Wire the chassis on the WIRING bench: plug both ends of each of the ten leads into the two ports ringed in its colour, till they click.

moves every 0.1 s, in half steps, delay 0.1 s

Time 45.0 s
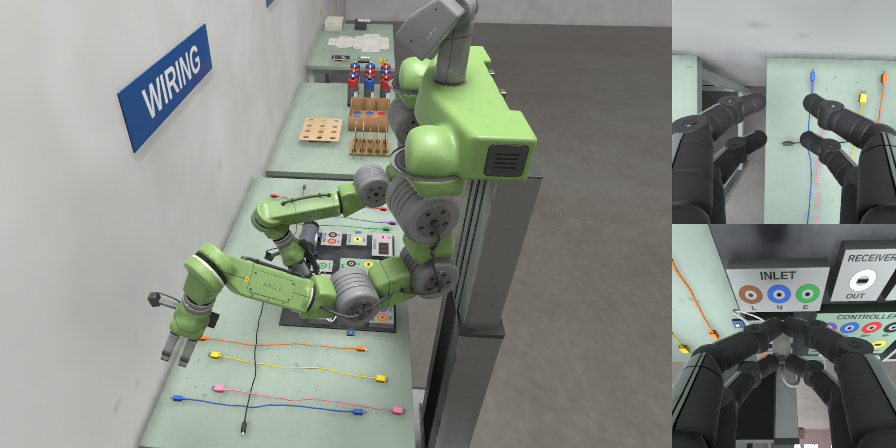C536 R483744515547588495509501600000t518493646i518506646m482508647r482487648e528670529 L418697410459591503509500600030t518523647i518477647m482477647r482523647e511675426

B500477500
B500463500
Ri500496499 B500454500
B500452500
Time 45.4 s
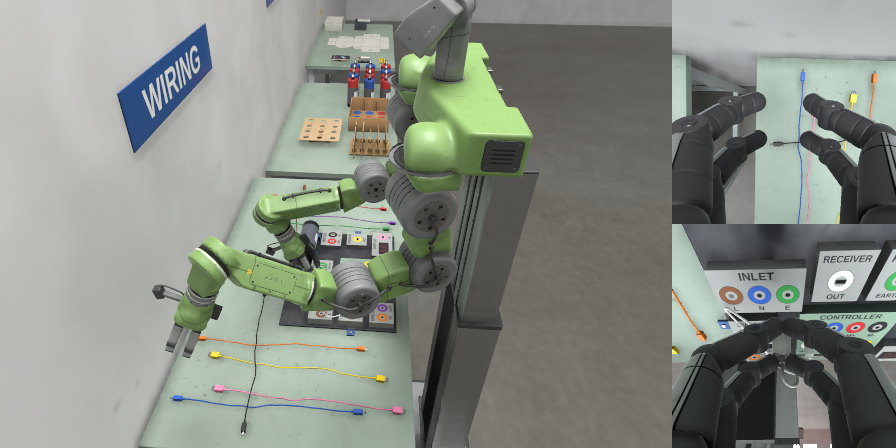C536 R484743525547588496508500600000t518493646i518506646m482508647r482487648e529670538 L419698420459591504509500600030t518523647i518477647m482477647r482523647e511675434

B500459500
Ri500496498 B500472500
B500488500
hold
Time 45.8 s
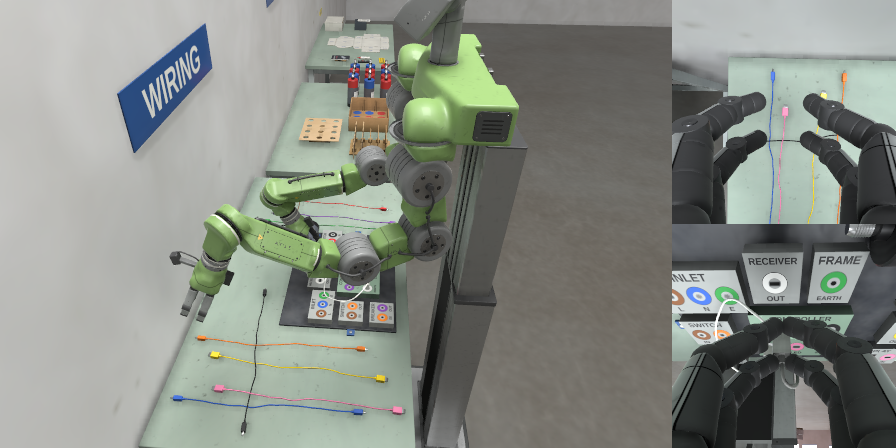C536 R485744544547588494509502600000t518493646i518506646m482508647r482487648e530670555 L421696440459591502509502600030t518523647i518477647m482477647r482523647e513675452

hold
hold
hold
hold
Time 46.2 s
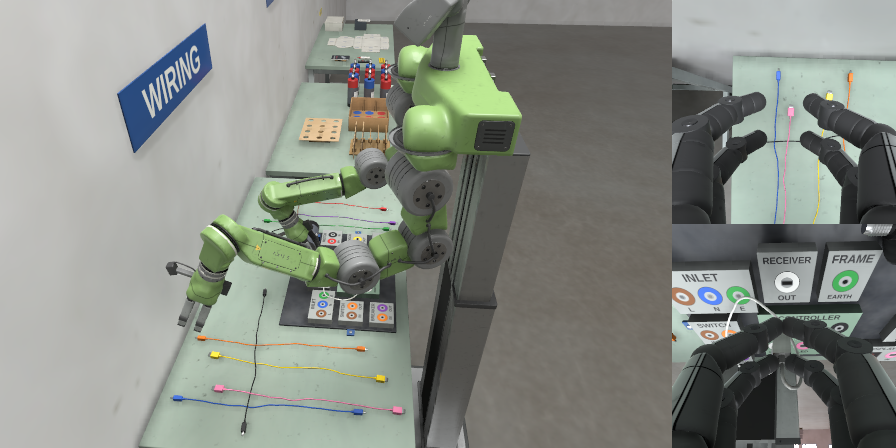C536 R485743539547588496508500600000t518493646i518506646m482508647r482487648e530670555 L420698434459591504509500600030t518523647i518477647m482477647r482523647e513675452

hold
hold
hold
hold
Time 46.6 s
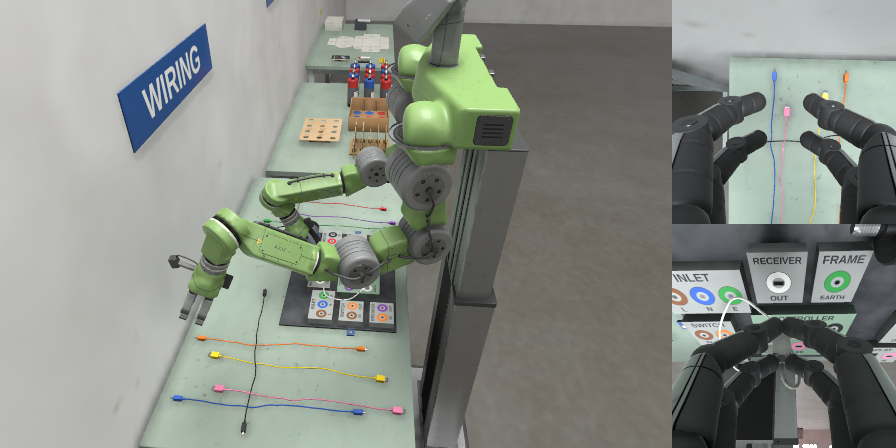C536 R485744542547588495509501600000t518493646i518506646m482508647r482487648e530670555 L421697438459591503509501600030t518523647i518477647m482477647r482523647e513675452

hold
hold
R458514505502500500500
R424530506504502501500
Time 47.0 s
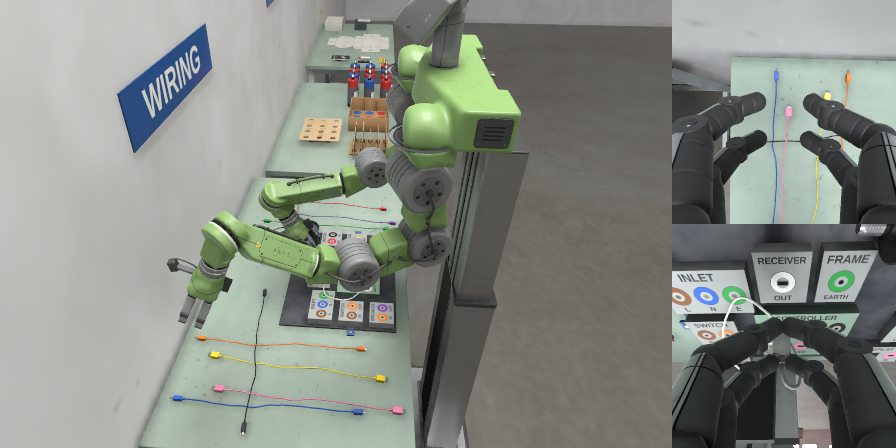C536 R484744541547588496508500600000t518493646i518506646m482508647r482487648e530670555 L421698436459591503509500600030t518523647i518477647m482477647r482523647e513675452

R453542501
R509552498
R537550497
R537540497
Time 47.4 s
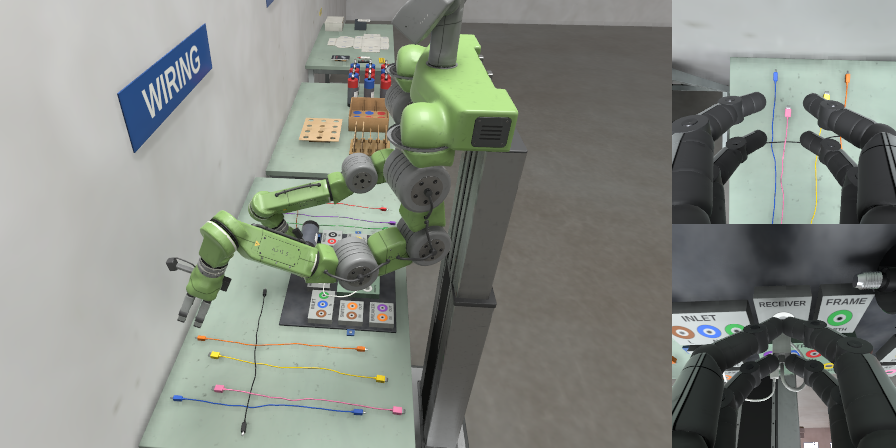C536 R478754541548588497509499600000t518493646i518506646m482508647r482487648e521674554 L420698437460591503509501600030t518523647i518477647m482477647r482523647e513675452

R531532498e520526502 Le498498500
R524526500
R512520500
R504518501
